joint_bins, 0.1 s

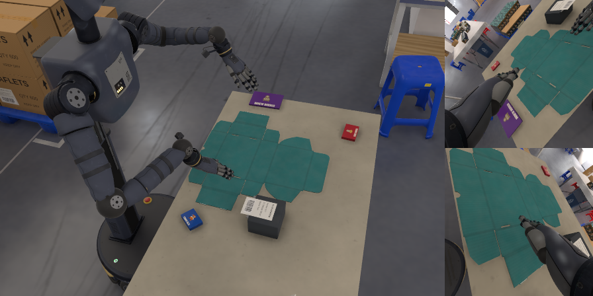R joints 33 31 -72 108 26 -67 35, 403 -42 52, -14 -11 -99, 78 60 -17, 27, tips 54 104 74, 26 141 101, 5 153 102, -18 145 97, -40 123 85. L joints -16 54 17 121 60 -75 -4, 405 386 200, -10 4 -99, -94 34 11, 28, tips 55 -104 75, 26 -141 101, 4 -153 102, -18 -145 98, -39 -120 88. Torso joints 822. Base. Camera 842 -994 1264, -25 66 -71, 96 29 -7

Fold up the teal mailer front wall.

128 128 128 128 128 128 128 75 128 128 128 128 128 128 128 128 128 128 128 128 128 128 128 126 124 120 122 124 136 118 76 128 128 128 128 128 128 128 128 128 128 128 128 128 128 128 128 128 128 128
